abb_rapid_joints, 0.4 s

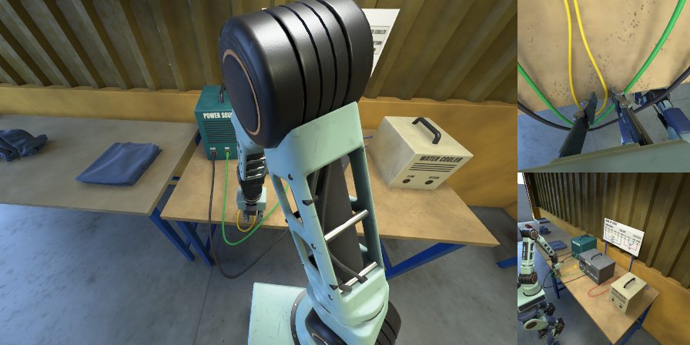R joints -50 25 -18 132 15 21 17, 346 199 30, 9 0 -100, 6 -100 0, 33. Torso joints 345. Base. Camera 0 143 662, 69 7 -72, 10 -100 0
MoveAbsJ [-50.2,25.2,-18.0,131.7,14.5,20.5,17.1], vmax, fine, tool0;
g_MoveTo 33.4;
Set_torso [345.1];
Set_base [0.0,0.0,0.0];

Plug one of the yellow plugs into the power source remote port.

MoveAbsJ [-51.2,23.8,-19.1,131.7,13.7,22.0,17.8], vmax, fine, tool0;
